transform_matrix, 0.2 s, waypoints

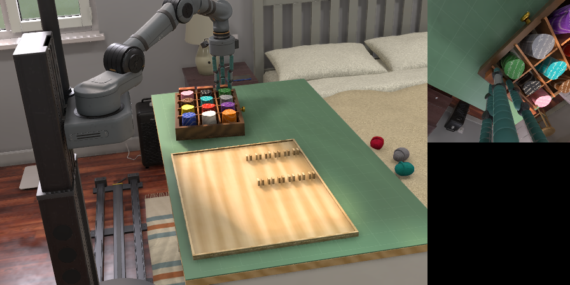R 532 444 75, 0 0 -100, -11 -99 0, 37. Base. Camera 157 -1654 861, 14 89 -44, 98 -18 -5
matrix: 0.993 -0.115 -0.004 0.532 -0.115 -0.993 -0.003 0.444 -0.004 0.003 -1.000 0.075; gripper: 0.037
base: 0.000 0.000 0.000

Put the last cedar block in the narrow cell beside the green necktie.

matrix: 0.993 -0.115 -0.007 0.532 -0.115 -0.993 -0.011 0.444 -0.006 0.011 -1.000 0.074; gripper: 0.052
